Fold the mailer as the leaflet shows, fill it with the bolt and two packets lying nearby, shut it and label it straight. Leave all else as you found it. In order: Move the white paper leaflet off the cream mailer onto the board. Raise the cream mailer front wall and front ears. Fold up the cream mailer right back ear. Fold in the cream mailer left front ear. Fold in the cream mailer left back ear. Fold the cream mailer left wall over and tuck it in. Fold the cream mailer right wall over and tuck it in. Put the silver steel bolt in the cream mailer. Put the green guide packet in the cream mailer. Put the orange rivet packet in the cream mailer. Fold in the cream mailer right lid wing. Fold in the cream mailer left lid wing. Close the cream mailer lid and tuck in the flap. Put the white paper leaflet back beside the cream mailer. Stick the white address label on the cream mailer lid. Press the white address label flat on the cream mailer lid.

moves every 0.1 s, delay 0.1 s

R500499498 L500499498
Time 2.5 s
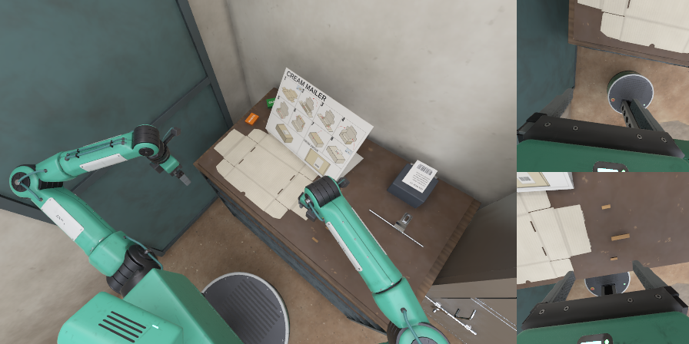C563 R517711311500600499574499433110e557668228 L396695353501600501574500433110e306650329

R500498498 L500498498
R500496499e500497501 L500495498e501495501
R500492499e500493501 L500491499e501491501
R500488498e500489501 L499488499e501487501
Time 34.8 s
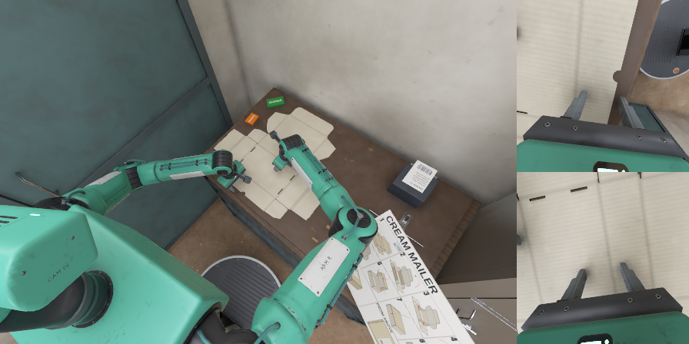C563 R488744383477595521567500575065e534667288 L441746362504600505433507426060e346697353

hold
hold
hold
hold
R500510495 L501502499
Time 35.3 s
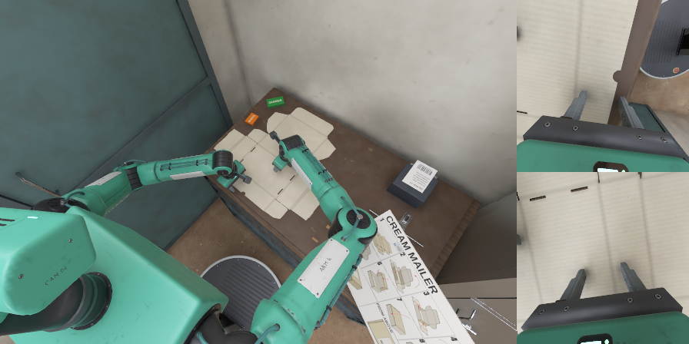C563 R488744383477595521567500575067e534667288 L441746362504600505433506426060e346697353

R500516493 L502501500
R500518493 L504501503
L506501505
L508501508
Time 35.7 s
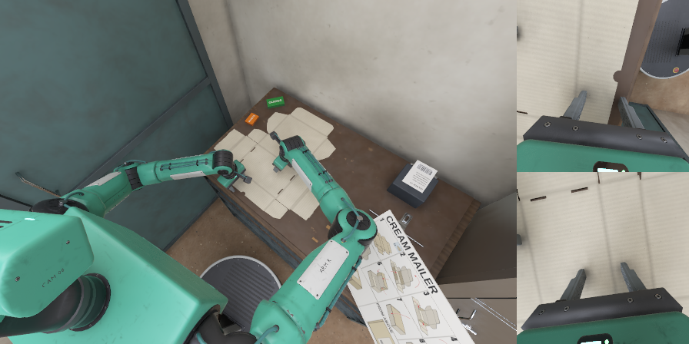C563 R488744383476595522567499575067e534668287 L441746362504600505433506426061e347697353

L508501508
L506501506
L504501504
hold
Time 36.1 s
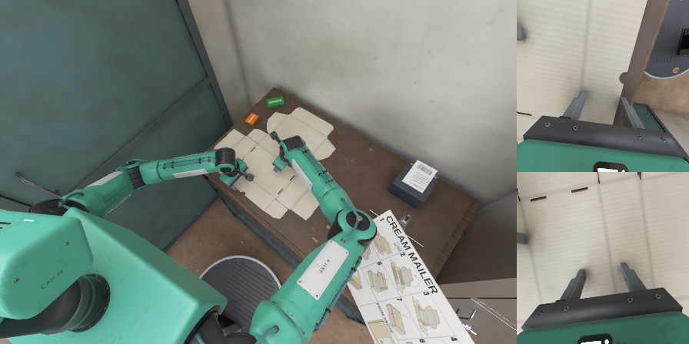C563 R488744383476595522567499575067e534668287 L443746364503600504433505426062e349697353

hold
L505501505
L507500507
L507497507
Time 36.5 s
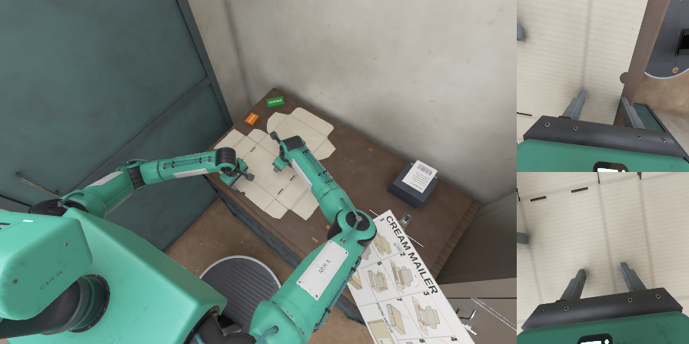C563 R488744383476595522567499575067e534668287 L443746364503600504433505426063e350697354

L507493507
L507486507
L509480508502499498507
R498518493 L511478509
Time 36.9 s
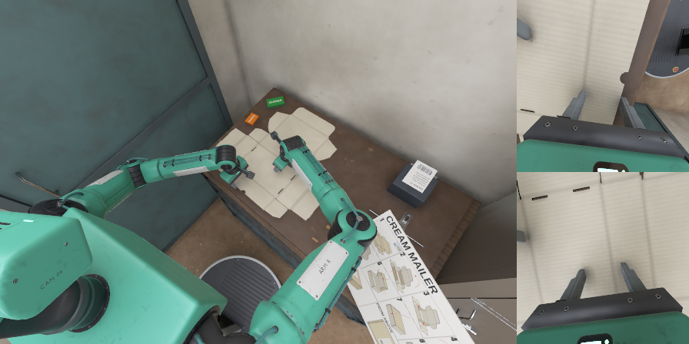C563 R488744383477595522567499574067e534668287 L444743366503600504432505427063e351696355

L513478512
L515480514
L513484513502499497500
L501495498
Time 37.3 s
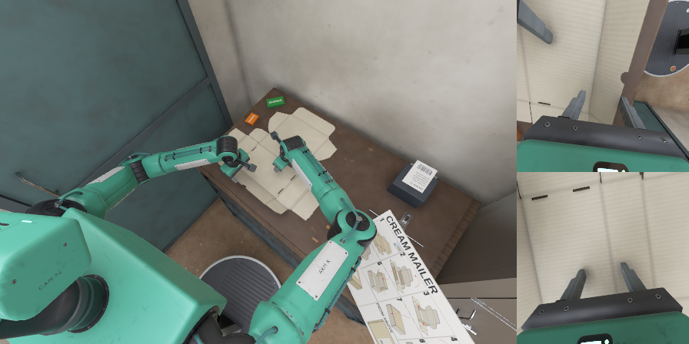C563 R488744383477595522567499574067e534668287 L447734369502600503432504427064e354694358

L487509482
L483524479
L488532486
L497525496
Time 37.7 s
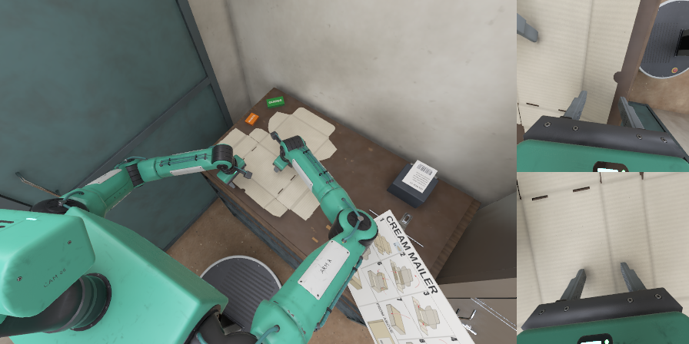C563 R488744383477595522567499574067e534668287 L442741363504600505433507426060e349696355

L503513502
L506505506
L508502508
L506498507499500499500
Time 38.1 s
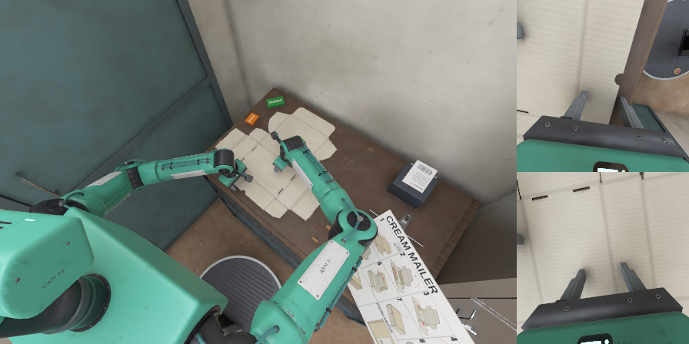C563 R488744383477595522567499574067e534668287 L443746364505600505433507426059e348697353

L503493504498500498500
L502487502498501497500
L502483502498501497500
L504481505498500498500
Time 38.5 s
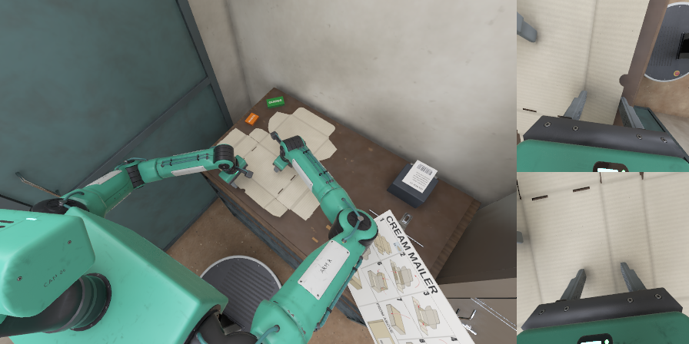C563 R488744383477595522567499574067e534668287 L444742365508600503433507426060e348696354

L506480507498500498500
L509480510497500498500
L511481513497500499500
L513486515497500499500
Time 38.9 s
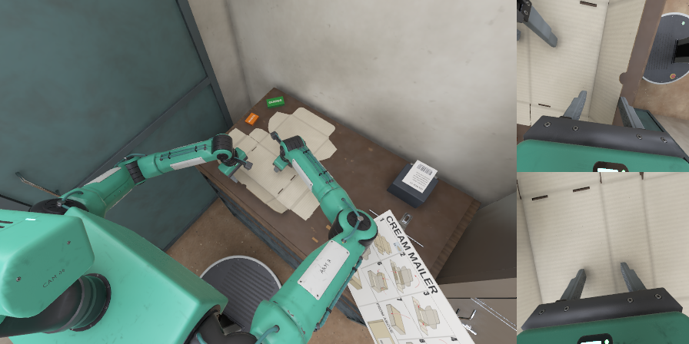C563 R488744383477595522567499574067e534668287 L447734369511599498433506426061e350694357

L515491517496500499500
L516499519496500499500
L516507519497502500515
L509509513498512501500
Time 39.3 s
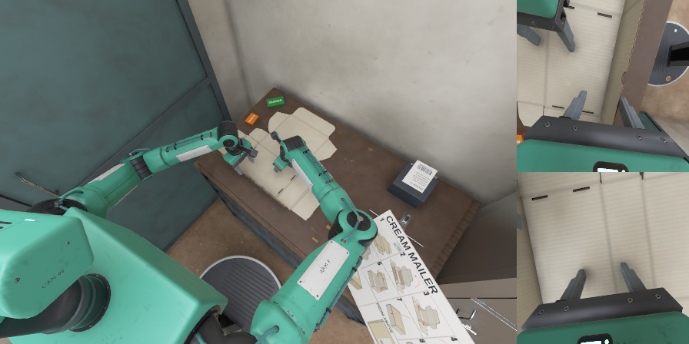C563 R488744383477595522567499574067e534668287 L453731375511599492432501426061e357692360

L501507507499523502524
L497506504499528502500
L496505504499529503516
L496505505499529503500
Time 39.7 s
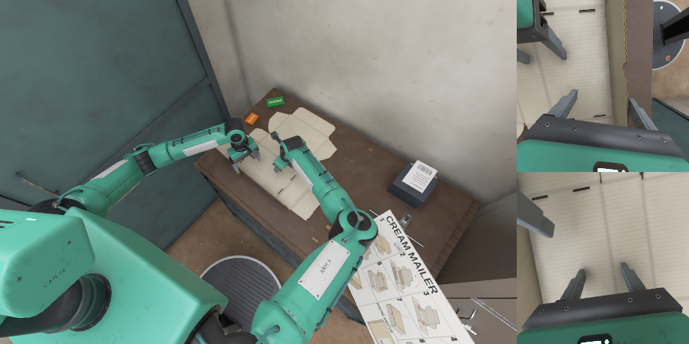C563 R488744383477595522567499574067e534668287 L454734378504599486412497453104e361689363

L496505504499528503500
L498504503500518502500
hold
hold
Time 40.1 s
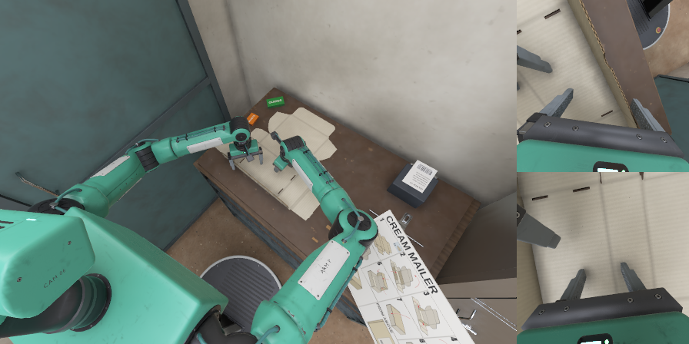C563 R488744383477595522567499574067e534668287 L453736379495599485402492482110e365685366

L501515503500502499500
L503529505500503499500
L502529503
L500520499
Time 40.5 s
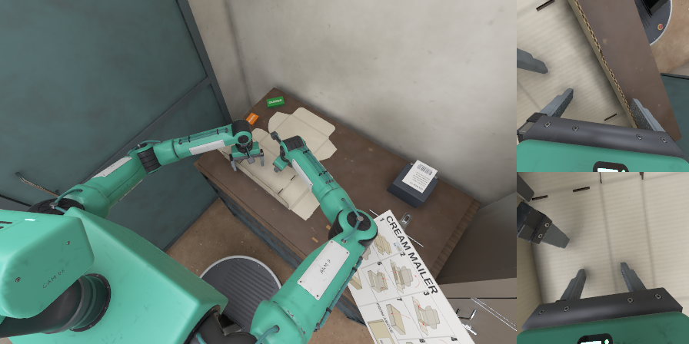C563 R488744383477595522567499574067e534668287 L453743381495599485401493484110e366686365

L499510498
L499508498
hold
hold
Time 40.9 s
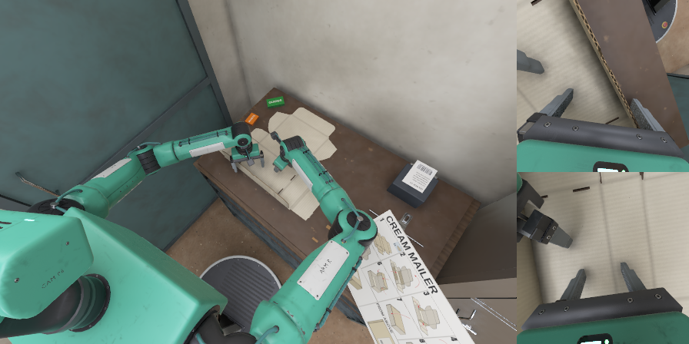C563 R488744383477595522567499574067e534668287 L453745381497599487401495484110e365687364

R498498488498499499495e506495498 L498512497498501502494
R499480481498500498477 L496516496
R502468473498500497500 L494517496
R503470461497500496482
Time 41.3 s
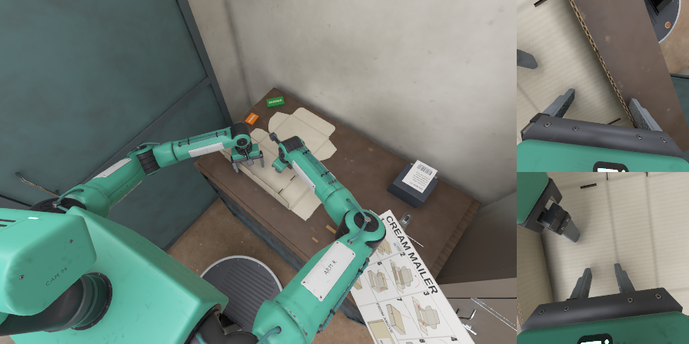C563 R488739377478596520567500574044e538665285 L454745381500599487401498485104e364688364

R503475456496501495500 L494516496498500506500
R503476456495501495483e522482483
R503476456495500496500e521481483
R503477456496500496494
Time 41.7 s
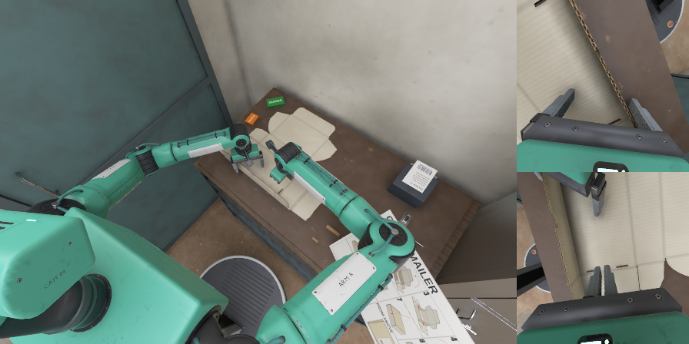C563 R488729360485598515568499573006e549657277 L454746381501599487401499484104e363688363

R499484454496501496500
R495494453
R493507458
R494519467 L494515496
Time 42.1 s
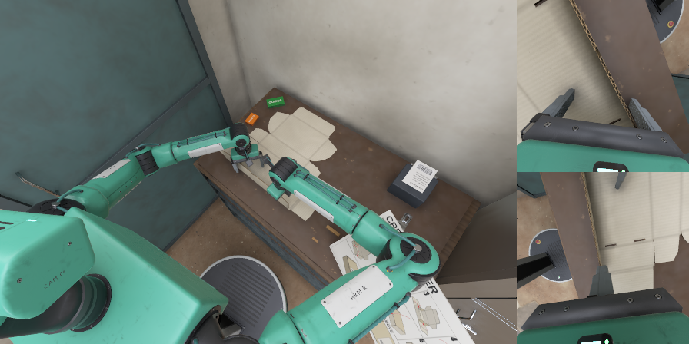C563 R487722338490599511569499573000e556653267 L454746381502599487401500484104e363688363

R501530487e500511493
R508534506
R515522521
R518508530
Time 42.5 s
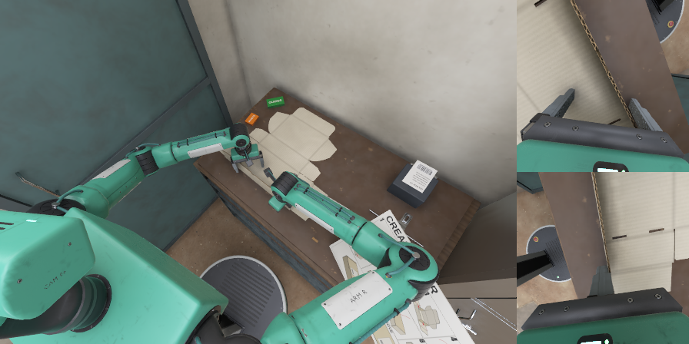C563 R488735335489599510569500573000e557658263 L454746381502599487401500484104e363688363

R510501536
R497500538500500499500
R482500536
R471500529
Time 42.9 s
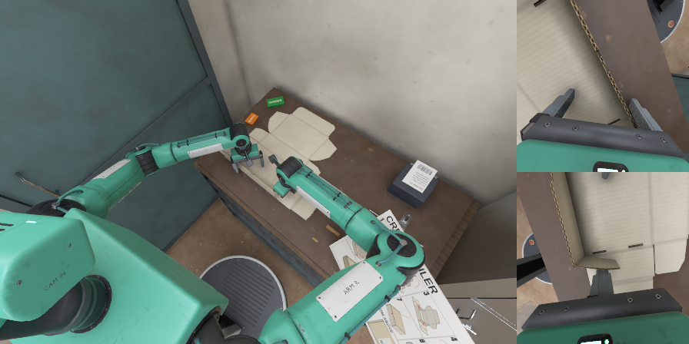C563 R491736350490599509569500573000e552658271 L454746381501599488401499484105e363688363

R464501516e478503525
R463500503
R477499498
R492501499
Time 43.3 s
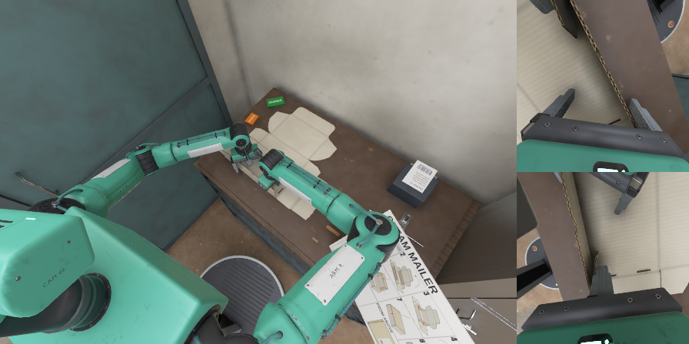C563 R477735355490599510568500573000e543660282 L454746381502599488401500484105e363688363

hold
hold
R520496505500502501500
R541491510499506501513 L494515495
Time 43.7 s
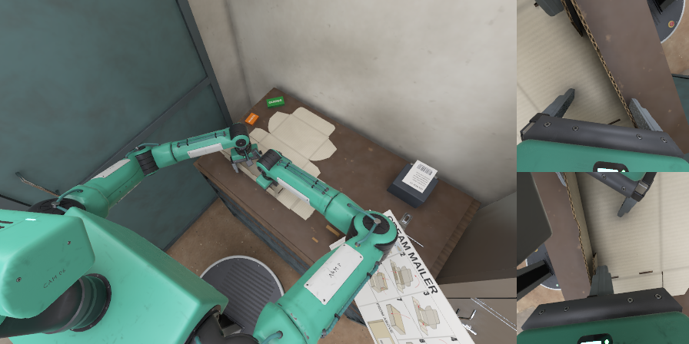C563 R477735356490599510569500573000e542660283 L454746381502599488401500484105e363688363

R547490504498520501500
R542493496497533501515e517495482
R537496495496539500500
R534498501496540500516
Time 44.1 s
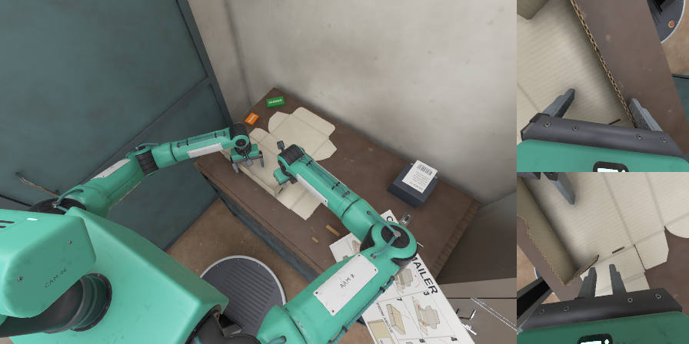C563 R496732356492599510590503544025e549658275 L454746381502599488401500484105e363688363

R530504510496540501500
R527508517496540501515e494505505
R526510520496540501500e491505510
R525510520496540501514e489507511
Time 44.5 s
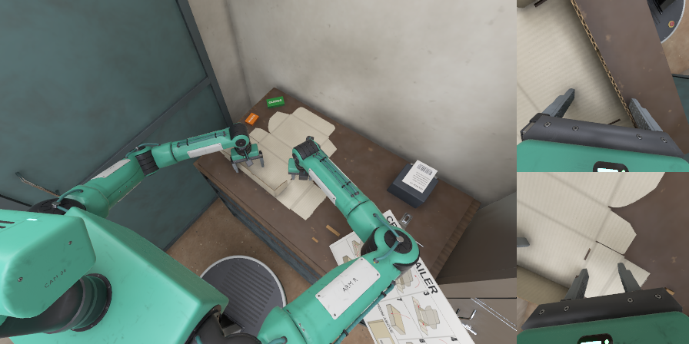C563 R510734361495600507598506483056e550659273 L454746381502599488401500484105e363688363

R524512519497539500500e488508510
R522514518497535500500e486508512
R514521511498521500500
R504525504500507500500
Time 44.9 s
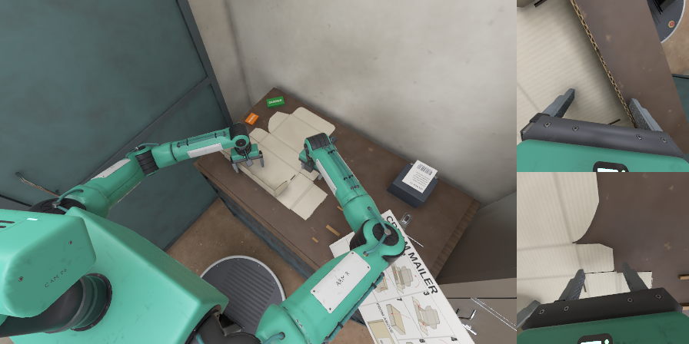C563 R520740369496600504575506434070e545662278 L454746381502599488401500484105e363688363

R500518500
hold
hold
hold
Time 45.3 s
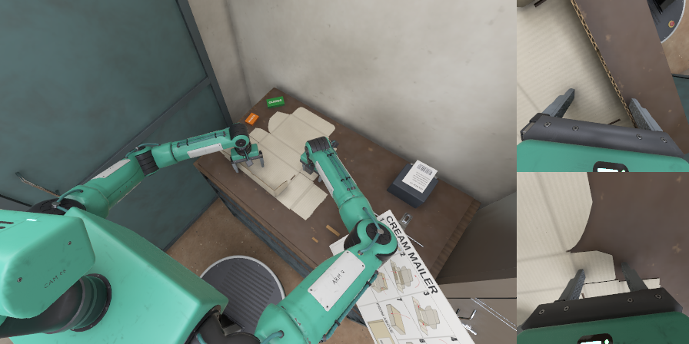C563 R520745369496600504573505432070e543666279 L454746381502599488401500484105e363688363

R499501501
R497501502
R495501504
R493501505
R493501506
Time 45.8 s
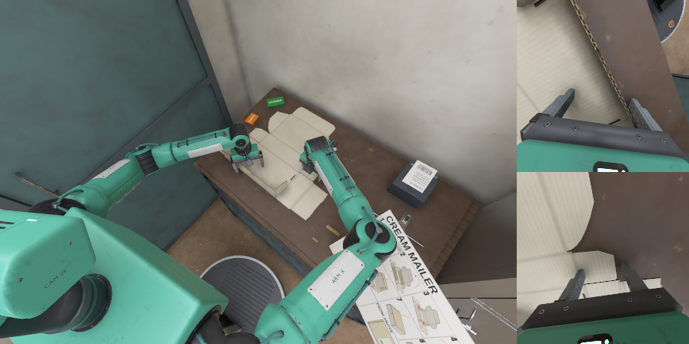C563 R520745370497600504573505431071e542666280 L454746381502599488401500484105e363688363

R495501504
hold
hold
hold
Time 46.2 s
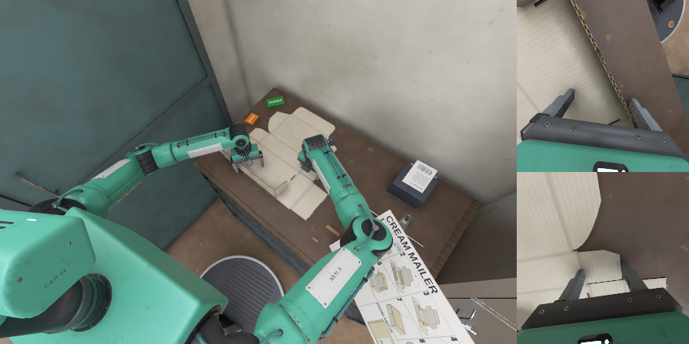C563 R518745371497600504573505432071e541666281 L454746381502599488401500484105e363688363

R498501501
R497501502
R497501502
hold
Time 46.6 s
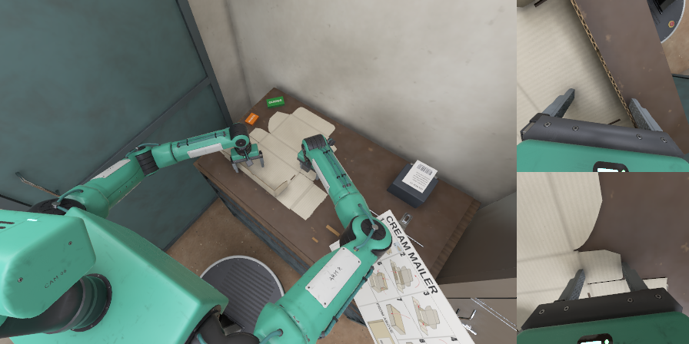C563 R518745372497600504573505432071e540666282 L454746381502599488401500484105e363688363

hold
R497501502
R496501503
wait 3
R496500503
R495498503
R495494503
R495488504
